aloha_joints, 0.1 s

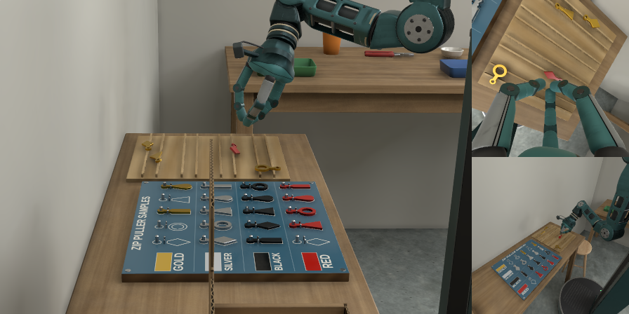R joints 30 -9 112 46 -103 60, 378 -49 888, 39 0 -92, 3 -100 1, 7, tips 0 -18 153, 7 4 152, -7 4 152. Torso joints 787. Base. Camera 461 1393 1302, -4 -94 -33, -100 4 2
[0.523, -0.163, 1.952, 0.803, -1.805, 1.054, 0.04, 0.000, -0.018, 0.153, 0.007, 0.004, 0.152, -0.007, 0.004, 0.152, 0.787, 0.000, 0.000, 0.000]

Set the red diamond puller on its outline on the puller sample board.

[0.633, -0.147, 1.832, 0.827, -1.746, 0.840, 0.03, 0.000, -0.018, 0.153, 0.005, 0.003, 0.152, -0.005, 0.003, 0.152, 0.787, 0.000, 0.000, 0.000]
